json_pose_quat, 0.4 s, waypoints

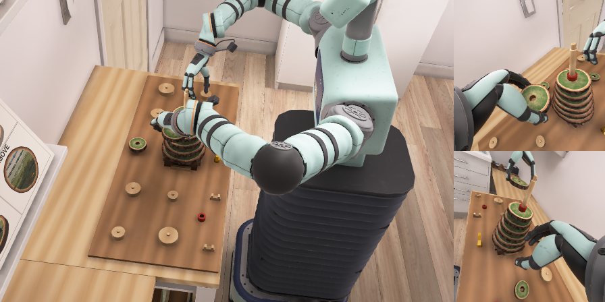R 429 -85 177, -23 25 -94, 71 71 1, 38, tips 13 14 105, 20 64 106, 5 65 106. L 470 139 221, -12 -39 -91, -95 30 0, 62, tips 14 -2 104, 18 -77 105, 3 -76 105. Base. Camera 348 1019 1083, -2 -69 -72, -99 -8 10
{"right": {"position": [0.429, -0.085, 0.177], "rotation": [0.156, -0.376, -0.911, -0.070], "gripper": 0.038, "thumb": [0.013, 0.014, 0.105], "index": [0.020, 0.064, 0.106], "middle": [0.005, 0.065, 0.106]}, "left": {"position": [0.470, 0.139, 0.221], "rotation": [0.166, 0.578, -0.789, 0.124], "gripper": 0.062, "thumb": [0.014, -0.002, 0.104], "index": [0.018, -0.077, 0.105], "middle": [0.003, -0.076, 0.105]}, "base": [0.000, 0.000, 0.000]}

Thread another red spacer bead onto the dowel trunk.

{"right": {"position": [0.397, -0.135, 0.100], "rotation": [0.174, -0.248, -0.952, -0.047], "index": [0.020, 0.065, 0.106]}, "left": {"position": [0.478, 0.099, 0.288], "rotation": [0.174, 0.542, -0.814, 0.116], "gripper": 0.047, "thumb": [0.013, -0.004, 0.104], "index": [0.018, -0.076, 0.105], "middle": [0.004, -0.074, 0.105]}}
